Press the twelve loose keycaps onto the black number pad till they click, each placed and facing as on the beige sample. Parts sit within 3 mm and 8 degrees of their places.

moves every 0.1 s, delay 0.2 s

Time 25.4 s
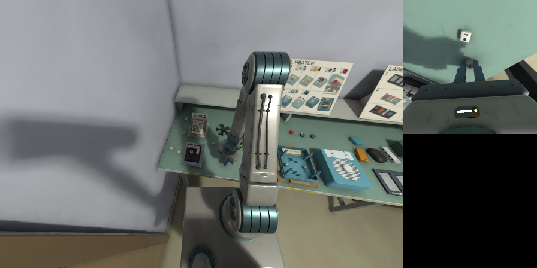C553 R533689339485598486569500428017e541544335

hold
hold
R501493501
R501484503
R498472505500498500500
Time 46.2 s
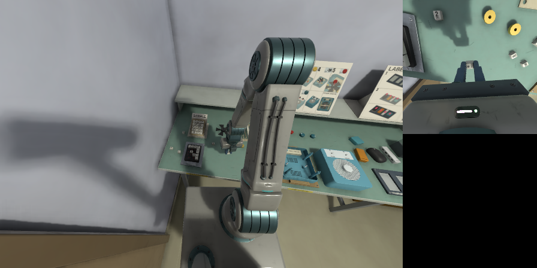C553 R537674350500600500600500509017e540533322

R459499496500543501500
R459500496500543500500
R458500497500543500500
R458500497500543500500
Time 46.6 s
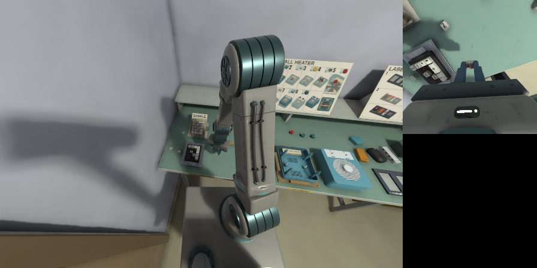C553 R520673348500600500586500448017e524532317

R459500497500543500500
R459501496500543500500
R461503497501541500500
R465505497501536500500
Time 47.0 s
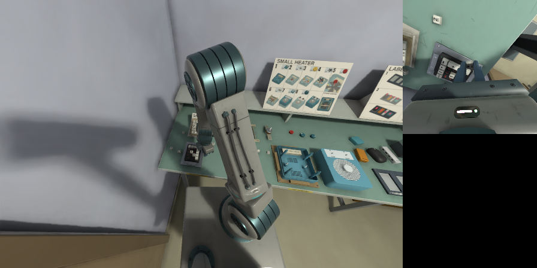C553 R502673347500600500538500407017e506533311

R475506498500526501500
R485506498500516501500
R494504500500508500500
hold
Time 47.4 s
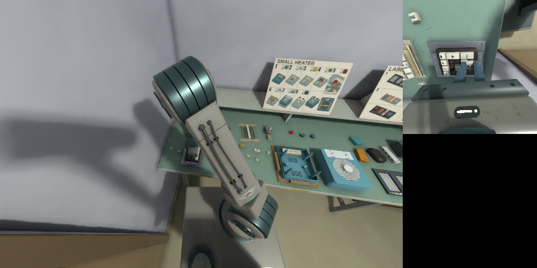C553 R489675345500600500492500400017e493537306

hold
hold
hold
hold
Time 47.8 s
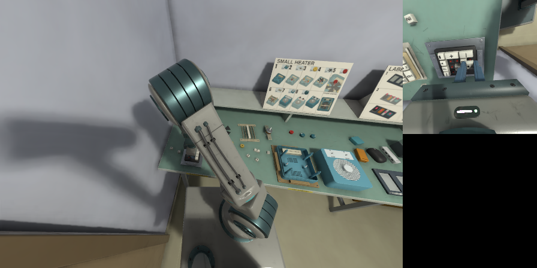C553 R488676345500600500487500401017e491538305

R499505500
R499509499
R499510500
R500509500
R500507500
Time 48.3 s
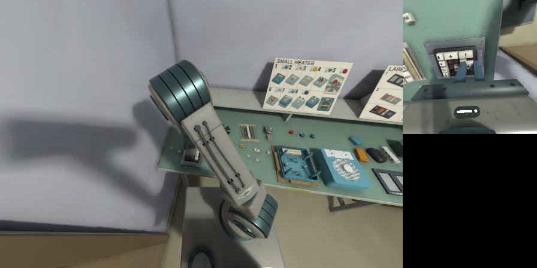C553 R488678345500600500488500401017e490539307

R500505500
R500503500
R500501500500500500510
R500500500500500500506
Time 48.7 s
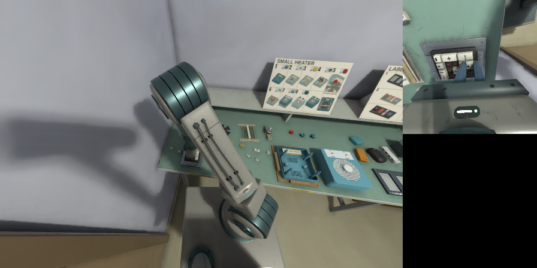C553 R488681345500600500488500401017e490541310

hold
hold
hold
hold
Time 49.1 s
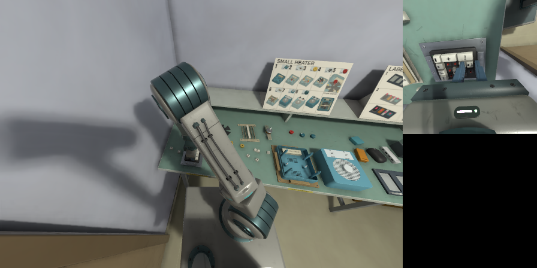C553 R488681345500600500488500401023e490542310

R501498500
R501496500500500500477
hold
hold
hold
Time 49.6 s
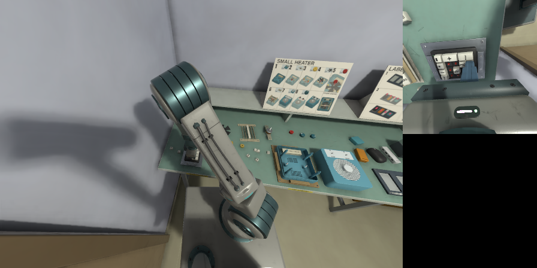C553 R488680345500600500488500401000e490541309

hold
R500502500
R500505500
R500507500
R500508500
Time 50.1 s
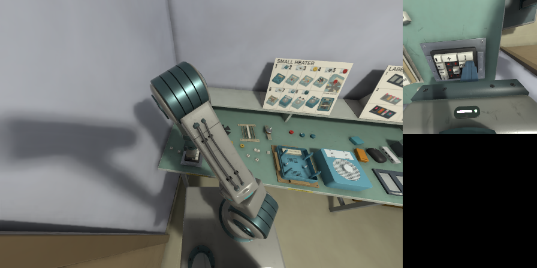C553 R488681345500600500488500401000e490541309

R500508500
hold
hold
R502500500
R505492501500501500510
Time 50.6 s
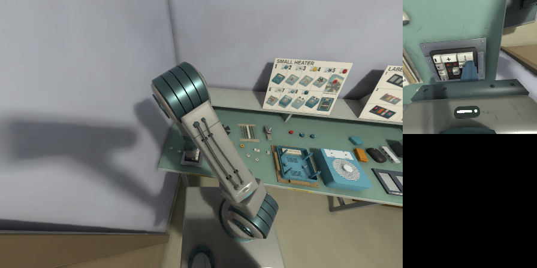C553 R488681345500600500488500401000e490542311

R515480502500502500508
R527472503500502500504
R541478506500503500500
R552488509500504500510
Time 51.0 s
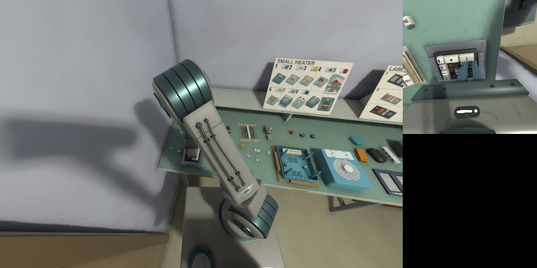C553 R491677345500600500486500401006e493539308

R558496510500505500500
R559499509500505500509
R559500509500505500500
R559500509500505500504
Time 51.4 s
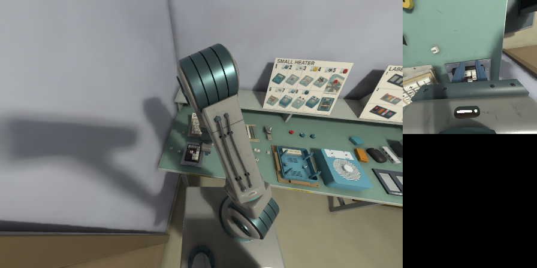C553 R511671349500600500481500402024e505533310

R559500509500505499500
R559500509500505499500
R558500510500505500500
R559500510500505500500
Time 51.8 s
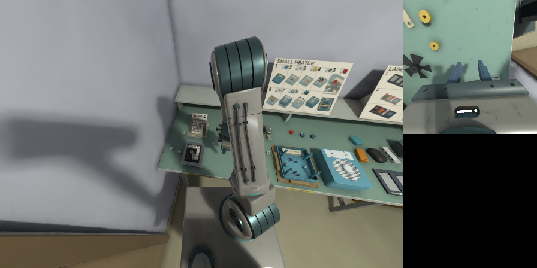C553 R536671353500600500473500404037e519533318

R559500509500505500500
R558501509500504499500
R557503509500504499500
R554507509500505500500
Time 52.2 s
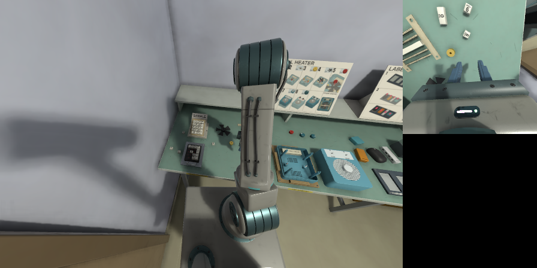C553 R562671358499600500466500406037e533536325

R544514507500504500500
R532521505500503500500
R518520503
R507515501
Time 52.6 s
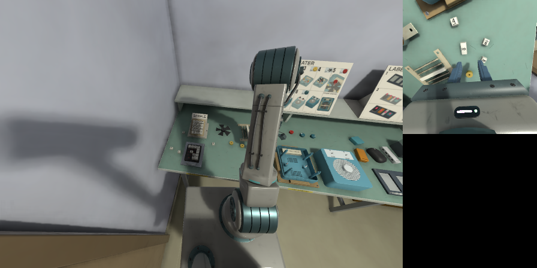C553 R584674362499600500461500408037e545542333

R502508500
hold
hold
hold
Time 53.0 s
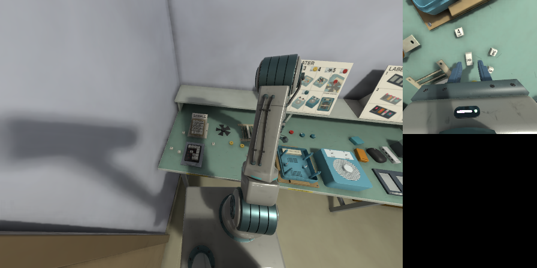C553 R589681363499600500459500409037e551547337

hold
R500509501500500499493
R501517501
R501519500
R501516500
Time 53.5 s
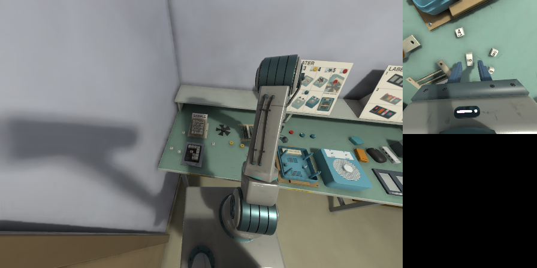C553 R589682363500600500459500409036e551548338

R500510500
hold
R499501500
R499500499500499500483
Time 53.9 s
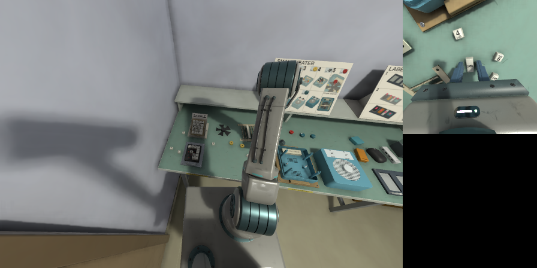C553 R589689363501600500459500409030e554553341

hold
hold
hold
R501500500500500500496
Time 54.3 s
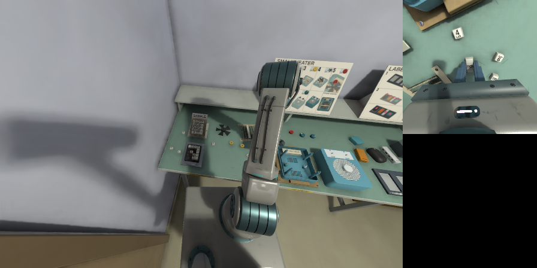C553 R589689363501600500460500408017e555553341

hold
R500500500
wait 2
R500491500
R499481500500499500500
R492470499500494500500
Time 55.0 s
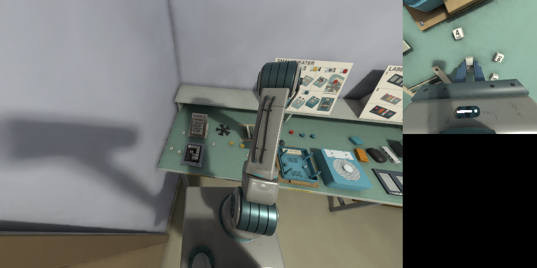C553 R589689363501600500460500408017e555553341

R485464498500487500500
R472470496500475500500
R461481494500465500500
R454491494499459500500
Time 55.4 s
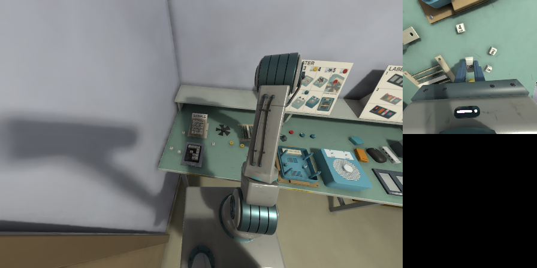C553 R586678362501600500469501405017e549544334

R452497494499457500500
R452500493500456501500
R451500493500456501500
R451500493500456500500
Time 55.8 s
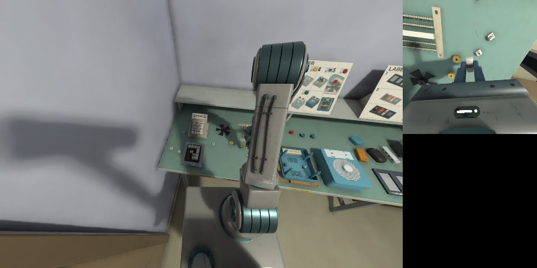C553 R568673360501600500526500403017e542536326

R451500493500456500500
R451500493499456500500
R451500493499456500500
R451500494500456500500
